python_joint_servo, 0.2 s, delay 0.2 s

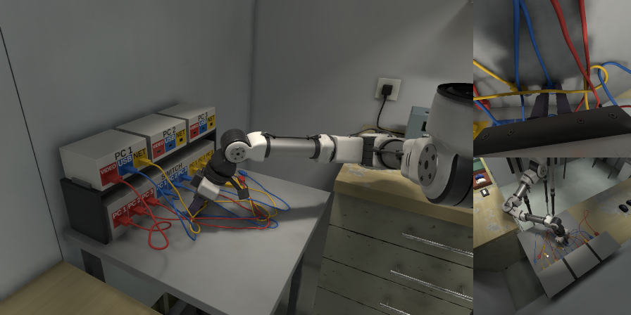R joints 63 70 -93 114 62 -67 18, 771 36 16, 41 28 -87, -56 83 0, 15. Torso joints 631. Base. Camera 250 507 502, 56 -71 -43, -77 -63 3
arm.servo_j([1.094, 1.230, -1.623, 1.989, 1.083, -1.166, 0.322])
arm.gripper.move(0.015)
torso.move(0.631)
base.move(0.000, 0.000, 0.000)

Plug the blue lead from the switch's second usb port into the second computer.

arm.servo_j([1.092, 1.257, -1.586, 2.008, 1.113, -1.197, 0.344])
arm.gripper.move(0.000)
